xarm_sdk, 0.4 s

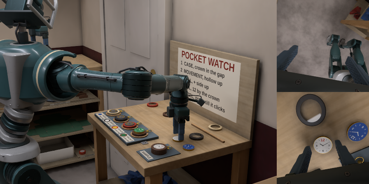R 404 -465 26, 0 0 -100, -54 -84 0, 55. L 264 322 289, 0 0 -100, 0 -100 0, 110. Base. Camera -551 -1231 564, 67 69 -29, 72 -70 -1
right.set_servo_cartesian([403.8, -464.7, 26.1, -180.0, 0.1, -32.6])
right.set_gripper_position(423)
left.set_servo_cartesian([264.0, 322.2, 289.2, -180.0, 0.0, 0.0])
left.set_gripper_position(850)
base.move(0.0, 0.0, 0.0)

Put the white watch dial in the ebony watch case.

right.set_servo_cartesian([403.8, -464.6, 13.1, -179.9, 0.0, -32.6])
right.set_gripper_position(245)
left.set_servo_cartesian([263.9, 322.3, 289.2, -180.0, 0.0, 0.0])
